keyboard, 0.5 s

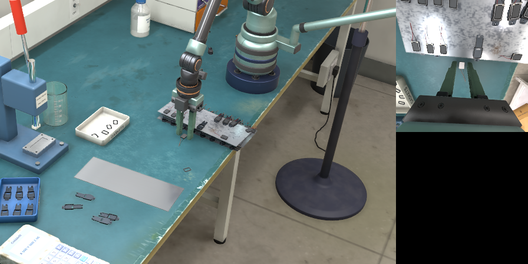R 56 1078 1490, 1 100 1, 84 0 -54, 25. Camera 1898, 5 58 81, 100 -9 0

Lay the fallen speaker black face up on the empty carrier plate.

> a1 r4 s1 i13 l8
